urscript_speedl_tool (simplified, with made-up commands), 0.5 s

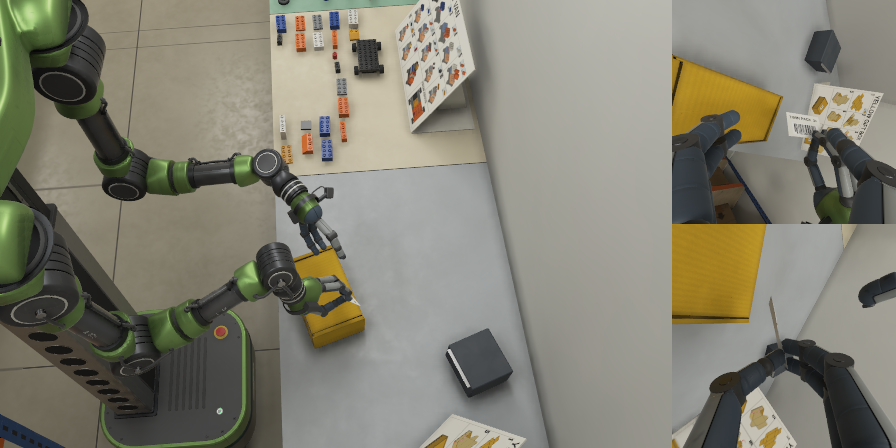R -21 1396 591, 71 66 25, 44 -70 57, 0, tips 0 -5 144, 12 5 146, -12 6 146. L -52 1393 709, 44 70 -56, 48 -71 -51, 95, tips 0 56 145, 12 -55 146, -12 -55 147. Base. Camera 2419, -2 87 49, 100 3 0

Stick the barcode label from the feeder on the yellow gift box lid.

right: speedl(in_tool([0.102, -0.036, 0.015, 0.09, -0.01, 0.06]), a=5)
right: rq_move(255)
right: set_thumb([0.000, 0.000, 0.000])
right: set_index([0.000, 0.000, 0.000])
right: set_middle([0.000, 0.000, 0.000])
left: speedl(in_tool([-0.011, -0.026, 0.010, -0.04, 0.00, 0.00]), a=5)
left: rq_move(64)
left: set_thumb([0.000, 0.000, 0.000])
left: set_index([0.000, 0.000, 0.000])
left: set_middle([0.000, 0.000, 0.000])
set_base([0.000, 0.000, 0.000])
